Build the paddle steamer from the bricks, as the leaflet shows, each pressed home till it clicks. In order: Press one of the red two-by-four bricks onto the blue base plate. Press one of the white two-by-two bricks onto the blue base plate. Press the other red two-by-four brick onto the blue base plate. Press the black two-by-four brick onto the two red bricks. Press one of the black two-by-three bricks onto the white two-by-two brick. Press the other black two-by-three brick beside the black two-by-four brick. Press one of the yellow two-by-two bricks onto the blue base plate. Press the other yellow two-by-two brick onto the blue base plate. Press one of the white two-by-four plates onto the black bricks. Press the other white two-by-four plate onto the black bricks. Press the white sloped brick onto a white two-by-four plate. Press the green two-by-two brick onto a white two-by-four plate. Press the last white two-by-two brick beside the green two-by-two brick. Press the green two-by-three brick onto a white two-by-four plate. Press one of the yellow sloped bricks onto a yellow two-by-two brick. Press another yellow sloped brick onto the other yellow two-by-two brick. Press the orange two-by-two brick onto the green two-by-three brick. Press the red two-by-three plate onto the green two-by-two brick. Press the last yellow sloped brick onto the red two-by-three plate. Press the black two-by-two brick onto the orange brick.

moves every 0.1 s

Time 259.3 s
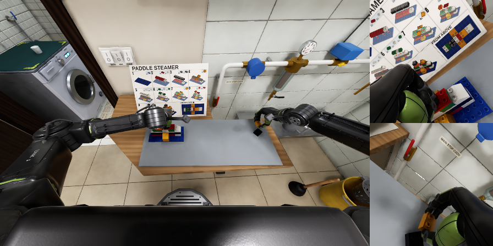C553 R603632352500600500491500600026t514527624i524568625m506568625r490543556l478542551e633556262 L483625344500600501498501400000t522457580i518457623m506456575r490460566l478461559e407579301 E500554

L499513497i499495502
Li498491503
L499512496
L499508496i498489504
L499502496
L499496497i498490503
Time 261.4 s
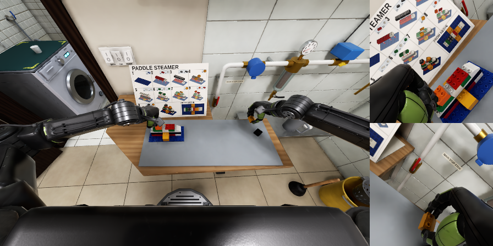C553 R585619350500600500491500600026t514527624i524568625m506568625r490543556l478542551e632555265 L466617338499600500468500405000t522456580i517453624m506456575r490460566l478461559e386568286 E500554

R449491496 L465499489499524500500
R448494495 L465500489499524500500i500499500
R448495495 L465499490500524500500
R447497495500501500500 L465499490500524500500i500498501
R448498495 L465499490500524500500i500498501
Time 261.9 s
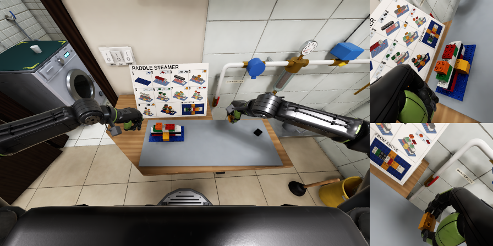C553 R560616349500600500493500600026t514527624i524568625m506568625r490543556l478542551e624560282 L449616333499600500433500425000t522456580i518454624m506456575r490460566l478461559e374557267 E500554

R448499495e471510537 L464499490499524500500
R448499495e467509537 L465499489499524500500
R449499495500501500500e463511535 L467501490500521500500
R449499495e459511533 L471504490500518500500
R449499495e456509531 L479506492500512500500
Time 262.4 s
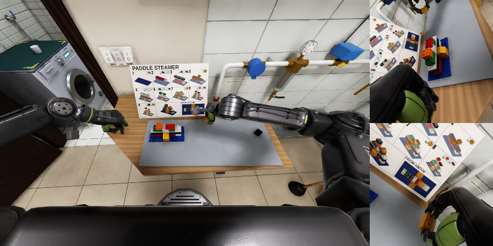C553 R530616346500600500495500600026t514527624i524568625m506568625r490543556l478542551e606566301 L429618328500600500408500460000t522456580i518452625m506456575r490460566l478461559e371553257 E500554

R449500495500501500500e455509528 L488508495500506500500
R449500495e452508525
R449499495e450507521 L500501499
R450498495e450505517
R451499495e450505513
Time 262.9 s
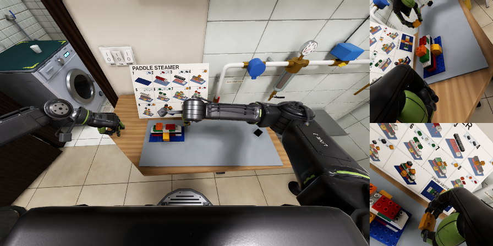C553 R502616344500600500495500600025t514527624i524568625m506568625r490543556l478542551e580570313 L426620327500600500406500465000t522456580i518452625m506456575r490460566l478461559e371553256 E500554

R454501496e452505509
R460503496500501500500e458503506
R476507497
R491510498
R500507499 L502498499
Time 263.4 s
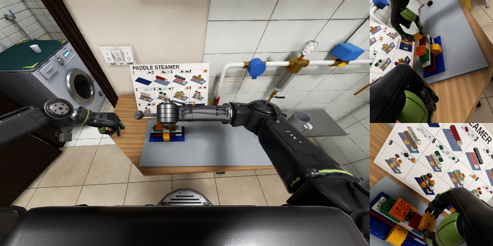C553 R485619342501600500497500600025t514527624i524568625m506568625r490543556l478542551e563572316 L426620327500600500406500465000t522456580i518452625m506456575r490460566l478461559e371553256 E500554

hold
hold
hold
hold
Rt505530488i498484495m500484493
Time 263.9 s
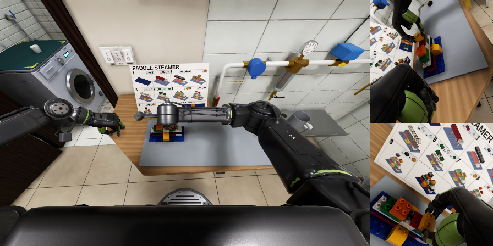C553 R485620342500600500496500600025t514527624i524568625m506568625r490543556l478542551e563573315 L426620327500600500406500465000t522456580i518452625m506456575r490460566l478461559e371553256 E500554

R502499499 L502499499
R503500499 L503499499
hold
hold
hold
R502500501
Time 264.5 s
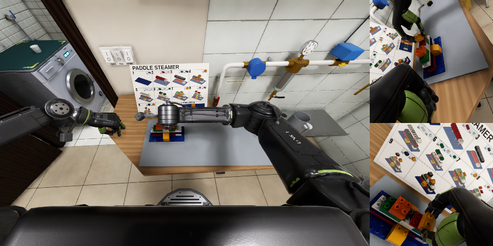C553 R485620342500600500496500600025t516527624i524568625m506568625r490543556l478542551e563573315 L426620327500600500406500465000t522456580i518452625m506456575r490460566l478461559e371553256 E500554

R502502502500499500500
R502503501
R501503500
R501502499
hold
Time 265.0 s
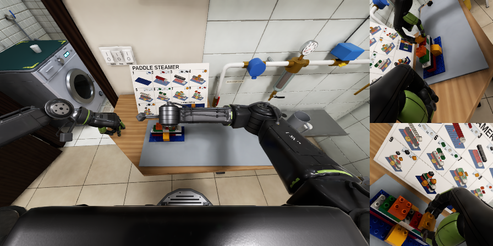C553 R485622343500600500495500600025t516527624i524568625m506568625r490543556l478542551e564574315 L426620327500600500406500465000t522456580i518452625m506456575r490460566l478461559e371553256 E500554

hold
R501502499
R501505499
R501507499t503530488m499486494
R501510499500500500500
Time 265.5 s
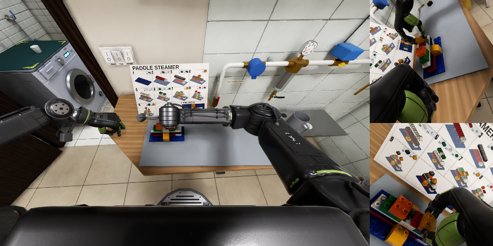C553 R485623344500600500495500600025t515527624i524568625m506567624r490543556l478542551e564574315 L426620327500600500406500465000t522456580i518452625m506456575r490460566l478461559e371553257 E500554

R501512499
R502513499
hold
hold
R501508498
R502504498
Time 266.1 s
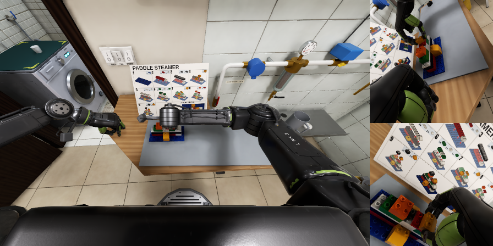C553 R485624344500600501496499600025t515526623i524567624m506567623r490543556l478542551e564575315 L426620328500600500406500465000t522456580i518452625m506456575r490460566l478461559e371553257 E500554

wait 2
R501504498
hold
Rt503524492i499489497m500490497
R501503498t501508498i500496499m500496499
R501501498t500499500i500501500m500501500
R501500498t500497500i500503500m500503500
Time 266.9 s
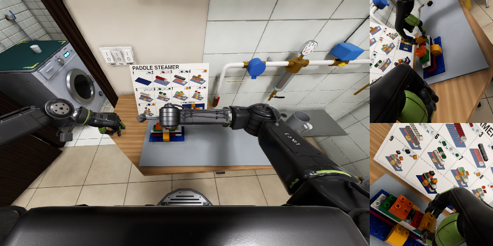C553 R485623344500600500496500600028t515525623i524568625m506568624r490543556l478542551e564575315 L426620327500600500406500465000t522456580i518452625m506456575r490460566l478461559e371553257 E500554

R501498498t500495500i500505500m500505500
R501490498t500493500i500506500m500506500r500499502l500499504
R503481499t500495501i500505501m500505501r500498506l500499503e501489504
R511476499t500498501i500502501m500502501r500499504l501498506e510485504
R522475499500499500500l500500503
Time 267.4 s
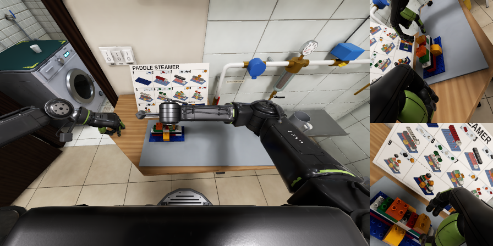C553 R487617343500600500495500600042t515518624i524575625m506575625r490541561l478540555e566571316 L426620327500600500406500465000t522456580i518452625m506456575r490460566l478461559e371553256 E500554

R537484500500496500500r500500502l500500503
R548494500500494500500l500500502
R552499500500494500500r500500502
R552499499500493500500r500500502e554492481
R551499499500492500500r500500502l501500501e555490476
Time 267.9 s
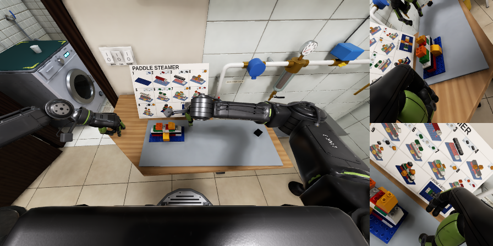C553 R511614343500600501485500599041t515519624i524575626m506575625r490541563l478540558e591568309 L426620327500600500406500465000t522456580i518452625m506456575r490460566l478461559e371553256 E500554

R551499500500492500500r500500502e553490471
R551500500499492500500e547490468
R551499500500492500500r500499501l500499501e546488464
R551499500500492500500r500499501
R551500499500491500500
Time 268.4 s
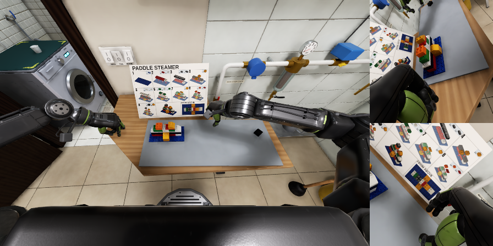C553 R538613344500600500470500595041t515519624i524575626m506575625r490540565l479539560e617562291 L426620327500600500406500465000t522456580i518452625m506456575r490460566l478461559e370553256 E500554

R551501500500491500500
R552501500500492500500
R552502500500492500500
R551503500500491500500
R550505500500491500500
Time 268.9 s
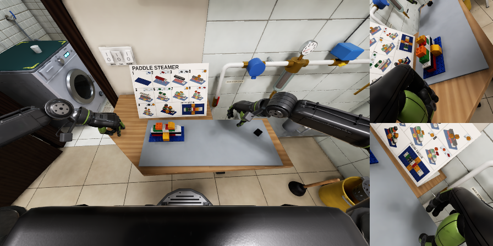C553 R565615344500600500455500589041t515519624i524575626m506575625r490540566l478539560e631555270 L426620327500600500406500465000t522456580i518452625m506456575r490460566l478461559e370553257 E500554

R551506500500491499500
R550509499500492499500
R549511499500492500500
R548515500500492500500
R546519500500493500500
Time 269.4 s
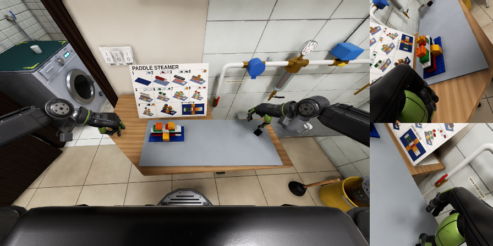C553 R589620345500600500444500583041t515519624i524575626m506575625r490540566l478539560e634553259 L426620328500600500406500465000t522456580i518452625m506456575r490460566l478461559e370553257 E500554

R538525499500494499500
R528528499500495499500
R515524499e498504507
R506516499501498500500
R501507500
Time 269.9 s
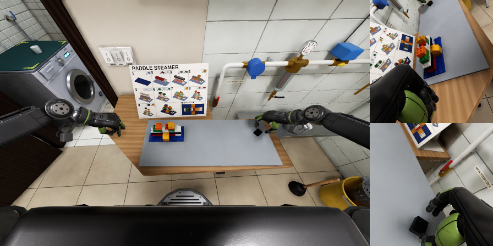C553 R605633345500600500437500577041t515519624i524575626m506575625r490540566l478539560e634555260 L426620327500600500406500465000t522456580i518452625m506456575r490460566l478461559e370553257 E500554

hold
hold
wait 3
R499499499
hold
hold
